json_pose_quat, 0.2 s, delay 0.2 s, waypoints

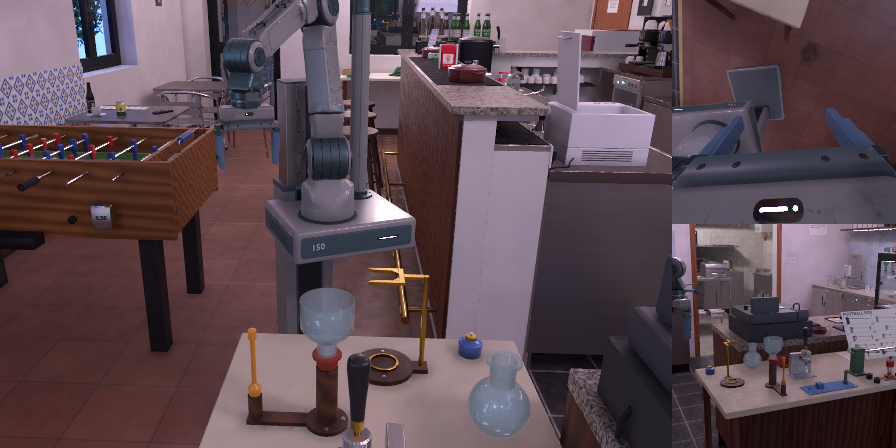R 234 -255 1139, 0 0 -100, 0 -100 0, 110. Base. Camera 1484 -545 1449, -87 35 -34, 37 93 1
{"arm": {"position": [0.234, -0.255, 1.139], "rotation": [0.000, -1.000, 0.000, 0.000], "gripper": 0.110}, "base": [0.000, 0.000, 0.000]}

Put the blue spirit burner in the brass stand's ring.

{"base": [0.011, 0.000, 0.000]}
